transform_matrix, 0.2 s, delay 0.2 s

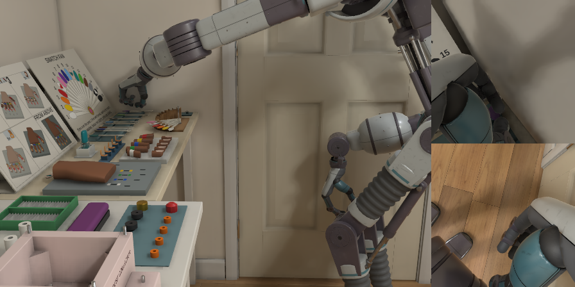R 166 -155 446, -62 -13 -77, 75 17 -63, 37, tips 21 29 153, 30 87 155, 6 87 154. L 985 111 806, 17 -19 -97, -96 -27 -12, 0, tips 24 -43 133, 27 -73 135, 9 -54 93. Base. Camera -383 1488 1204, 55 -79 -28, -82 -57 -2
right matrix: -0.214 0.755 -0.620 0.166 0.977 0.173 -0.127 -0.155 0.012 -0.633 -0.774 0.446; gripper: 0.037; thumb: 0.021 0.029 0.153; index: 0.030 0.087 0.155; middle: 0.006 0.087 0.154
left matrix: 0.238 -0.956 0.172 0.985 -0.945 -0.269 -0.187 0.111 0.225 -0.118 -0.967 0.806; gripper: 0.000; thumb: 0.024 -0.043 0.133; index: 0.027 -0.073 0.135; middle: 0.009 -0.054 0.093
base: 0.000 0.000 0.000

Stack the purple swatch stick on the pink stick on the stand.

right matrix: -0.214 0.754 -0.620 0.166 0.977 0.173 -0.126 -0.155 0.012 -0.633 -0.774 0.446; thumb: 0.022 0.029 0.153; index: 0.030 0.087 0.154
left matrix: 0.237 -0.956 0.174 0.986 -0.945 -0.269 -0.187 0.108 0.226 -0.120 -0.967 0.791; thumb: 0.024 -0.043 0.134; index: 0.026 -0.074 0.135; middle: 0.008 -0.055 0.092
